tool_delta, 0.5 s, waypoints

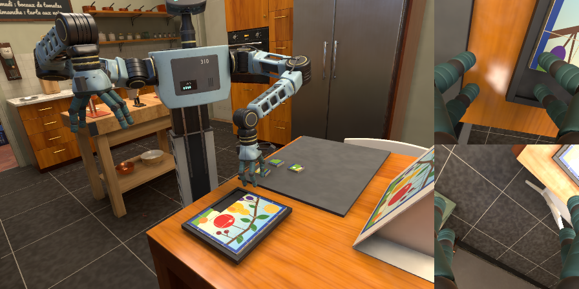R -308 160 625, 0 100 1, 100 0 -7, 112, tips 19 -66 131, 19 66 131, -19 66 131, -19 -66 131. L 92 455 808, 8 99 -8, -48 -3 -87, 58, tips 19 37 131, 19 -37 131, -19 -37 131, -19 37 131. Base. Camera 526, -3 36 93, 100 9 0

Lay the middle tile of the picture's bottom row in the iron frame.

R500500500i500500500m500500500r500500500 L494455498500496608501t500500500i500500500m500500500r500500500 B500500500
